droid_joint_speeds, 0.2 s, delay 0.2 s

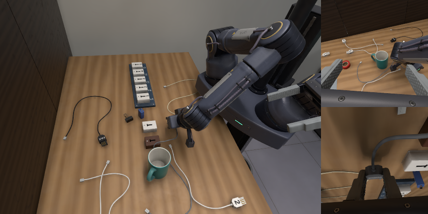R joints -64 79 -52 101 14 56 127, 371 -122 51, -19 -57 -80, 94 -35 2, 28. L joints 1 -29 -7 135 41 38 88, 348 181 380, 69 -55 -47, -68 -71 -18, 110. Torso joints 566. Base. Camera 795 229 709, -48 -50 -73, -77 63 8

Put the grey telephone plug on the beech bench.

[0.02, 0.23, 0.08, -0.16, 0.01, 0.09, 0.11, 1.00, 0.00, 0.00, 0.00, 0.00, 0.00, 0.00, 0.00, 0.00, 0.000, 0.000, 0.000, 0.00]
